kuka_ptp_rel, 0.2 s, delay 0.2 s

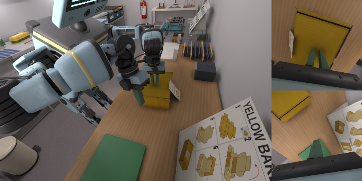R joints 141 49 -96 111 89 -92 -10, 524 -248 184, 29 -11 -95, 90 -31 31, 0. L joints 120 8 -84 83 86 -95 -9, 527 -15 92, 8 0 -100, -99 -11 -8, 14. Torso joints 380. Base. Camera 645 -554 533, -31 68 -67, 94 33 -9

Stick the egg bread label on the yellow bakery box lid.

R: PTP_REL {A1 0.07, A2 0.09, A3 0.04, A4 0.19, A5 0.03, A6 -0.05, A7 0.11}
L: PTP_REL {A1 0.32, A2 0.28, A3 0.45, A4 0.89, A5 0.47, A6 -0.56, A7 0.38}
